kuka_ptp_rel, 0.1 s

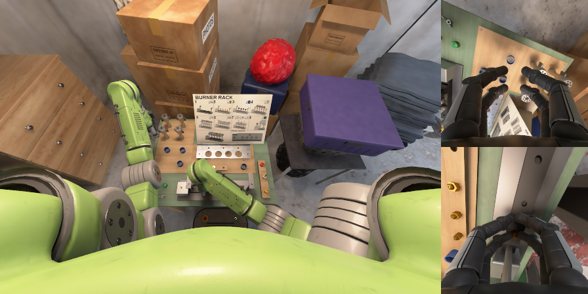R joints -56 -26 49 79 136 125 -4, 268 75 48, 0 0 -100, -96 -27 0, 0, tips 19 -5 145, 18 8 145, -18 13 146, -18 -12 145. L joints 18 -2 62 54 117 151 -62, 510 341 189, 0 0 -100, 94 34 0, 22, tips 18 19 146, 18 -19 146, -18 -19 146, -18 19 146. Torso joints 790. Base. Head 0 62. Camera 97 1 811, 47 0 -88, 0 -100 0

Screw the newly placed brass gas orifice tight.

R: PTP_REL {A1 -0.48, A2 0.36, A3 -1.85, A4 1.95, A5 -0.30, A6 0.45, A7 12.28}
